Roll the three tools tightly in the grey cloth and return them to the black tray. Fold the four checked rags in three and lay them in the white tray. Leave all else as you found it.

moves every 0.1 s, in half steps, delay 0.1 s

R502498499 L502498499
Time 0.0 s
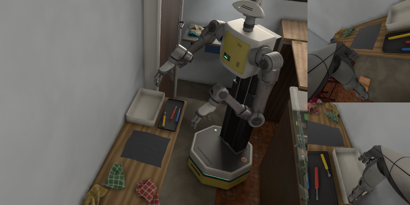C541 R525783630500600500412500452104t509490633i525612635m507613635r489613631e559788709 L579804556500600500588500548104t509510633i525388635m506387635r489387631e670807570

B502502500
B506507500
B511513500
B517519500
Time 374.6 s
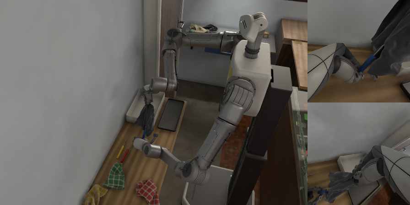C541 R496766559500600500460500592000t518544634i526554636m504548633r489550631e535693616 L489831542521565573596500472002t516462634i517437636m507451568r489453560e554766435

Rt504532484 L496496486494500502500t502481493
Rt504532484 L496496485494500502500t502481493
Rt504532484 L496498485494500502500t502481493
Rt504532484 L496498485492500502500t502481493
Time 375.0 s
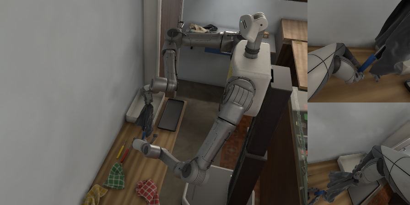C541 R496766559500600500460500592000t518544634i526554636m504548633r489550631e535693616 L488831538520569570596500472002t516462634i517437636m507451568r489453560e553763433

Rt504532484 L497498482492502502500t502481493
Rt504532484 L497496480492500502500t502481493
Rt504532484 L495496481492500502500t502481493
Rt504532484 L495496483494500502500t502481493
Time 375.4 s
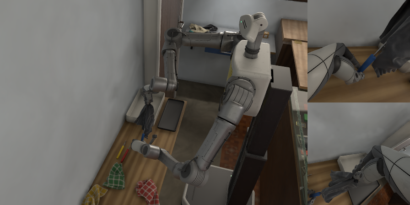C541 R496766559500600500460500592000t518544634i526554636m504548633r489550631e535693616 L487831534519573566596500472002t516462634i517437636m507451568r489453560e552761431

Rt504532484 L493496483494500502500t502481493
Rt504532484 L496498485492500502500t502481493
Rt504532484 L498498486492500502500t502481493
Rt504532484 L498498486494500502500t502481494
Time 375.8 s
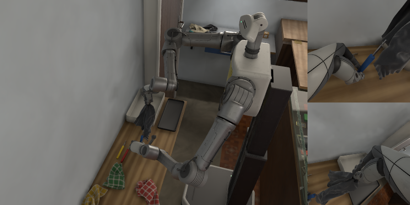C541 R496766559500600500460500592000t518544634i526554636m504548633r489550631e535693616 L485831530518576562596500472002t516462634i517437636m507451568r489453560e550759429

Rt504532484 L496496486496500501500t502481494
Rt504532484 L497496490496500501500t502481493
Rt504532484 L500498494496500501500t502481493
Rt504532484 L501498496t502481493
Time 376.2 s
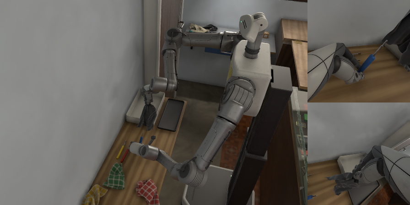C541 R496766559500600500460500592000t518544634i526554636m504548633r489550631e535693616 L484831527518578560596500472002t516462634i517437636m507451568r489453560e549757427

Rt504532484 L501496498499500502500t502481493
Rt504532484 Lt502481493
Rt504532484 L502498501t502481493
Rt504532484 Lt502481493
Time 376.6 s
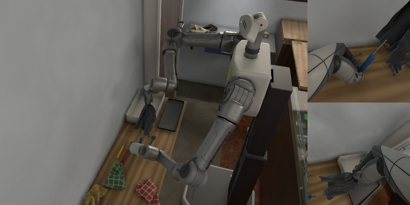C541 R496766559500600500460500592000t518544634i526554636m504548633r489550631e535693616 L484831527517579559596500472002t516462634i517437636m507451568r489453560e550757427

Rt504532484 Lt502481494
Rt504532484 Lt502481494
Rt504532484 L502496499498500501500t502481493
Rt504532484 L502494491492500502500t502481493e484484496
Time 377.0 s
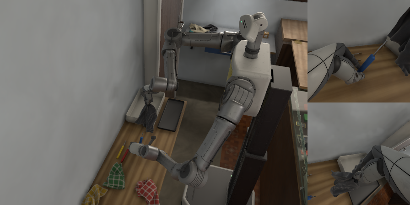C541 R496766559500600500460500592000t518544634i526554636m504548633r489550631e535693616 L484831527517579559596500472002t516463635i517437636m507451568r489453560e550757427

Rt504532484 L500492484485500504500t502481493
Rt504532484 L498488476481498507500t502479492i504522490
Rt504532484 L497488472477498508500t503475490i505526488
Rt504532484 L498488469473498509500t502477491i504523490
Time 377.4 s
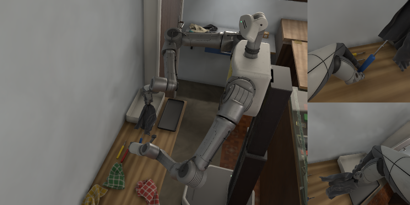C541 R496766559500600500460500592000t518544634i526554636m504548633r489550631e535692616 L483830522513586550596501473002t516463634i517438636m507451568r489453560e548753424

Rt504532484 L498488468472498510500t503474490i505525489
Rt504532484 L497490466469496508500t503471488i503529486
Rt504532484 L497490464469496508500t504467485i502532483
Rt504532484 L496492462468498511500t505463483i507535481
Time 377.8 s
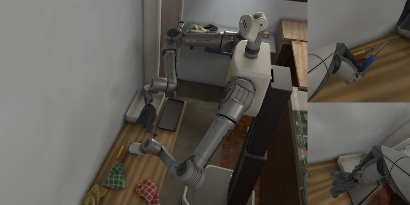C541 R496766559500600500460500592000t518544634i526554636m504548633r489550631e535692616 L481828512505596527597502475001t516462634i518438635m507451568r489453560e544747421

Rt504532484 L496492462468498511500t505461481i507537479
Rt504532484 L497494464469496508500t505461481i508537479e478482504
Rt504532484 L496496462471496508500t505462481e479484508
Rt504532484 L494500462471496508500t505462481
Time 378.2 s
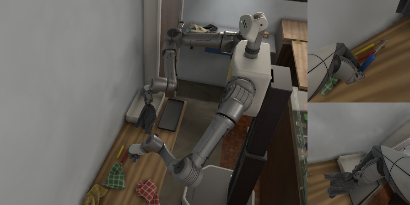C541 R496766559500600500460500592000t518544634i526554636m504548633r489550631e535692616 L480828503498600507597504477001t516462634i517438635m507451568r489453560e542744421

Rt504532484 L496504460471496508500t505465483i507534482
Rt504532484 L495506456469494508500t505463481i508537479
Rt504532484 L494508454469494508500t505465484i507534482
Rt504532484 L496510453469494508500t505463481i508537479
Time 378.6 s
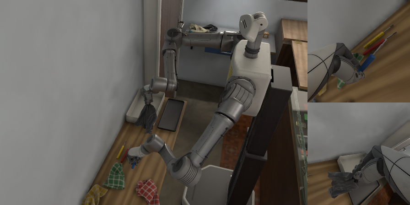C541 R496766559500600500460500592000t518544634i526554636m504548633r489550631e535692616 L477829493492599485598505480001t517462634i517438635m507451568r489453560e541743421

Rt504532484 L494512454469494508500t505462481e490506515
Rt504532484 L495514458471496508500t505462481
Rt504532484 L495514466473496507500t505462481
Rt504532484 L498514476476496504500t504466484i507533482
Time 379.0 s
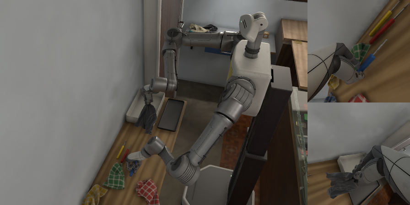C541 R496766559500600500460500592000t518544634i526554636m504548633r489550631e535692616 L475832481487591462598507482001t517462634i517438635m507451568r489453560e539745425

Rt504532484 L498512484478496504500t504470486i506530485
Rt504532484 L500512492480498503500t503473489i505527488m500500499r500500499
Rt504532484 L502512499482500503500t502477491i504523490
Rt504532484 L502510501486500504500t502481493i503520492
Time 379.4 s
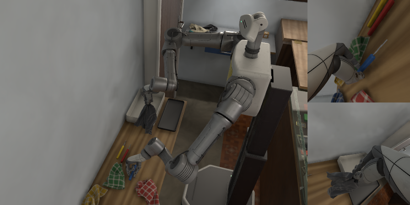C541 R496766559500600500460500592000t518544634i526554636m504548633r489550631e535692616 L475835478486585450598506483001t516462634i518438636m507451567r489453560e539748428

Rt504532484 L502506501490498503500t502482493i501519492
Rt504532484 Lt502482493m500500501
Rt504532484 L502498501498500501500t502481494r500500501
Rt504532484 Lt502481494
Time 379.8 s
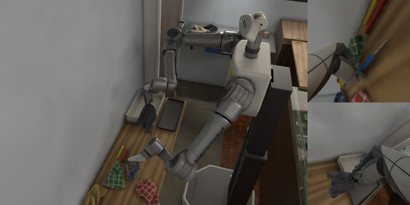C541 R496766559500600500460500592000t518544634i526554636m504548633r489550631e535692616 L475836478485582445598507483002t516463634i517438635m507451567r489453559e538750432

Rt504532484 L502498501t502480494i503518493
Rt504532484 Lt502484495i503515495
Rt504532484 Lt501494498i501506498
Rt504532484 Lt500501500i500500499
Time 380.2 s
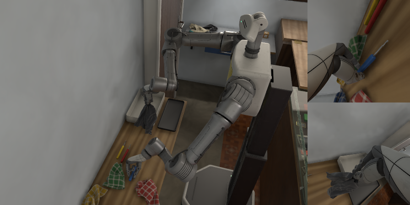C541 R496766559500600500460500592000t518544634i526554636m504548633r489550631e535692616 L475836478485582445598507483002t516463635i517438636m507451568r489453560e538750432

Rt504532484 Li499500500
Rt504532484 Lt500501500i500499500
Rt504532484
Rt504532484 Lt500502499i500498499
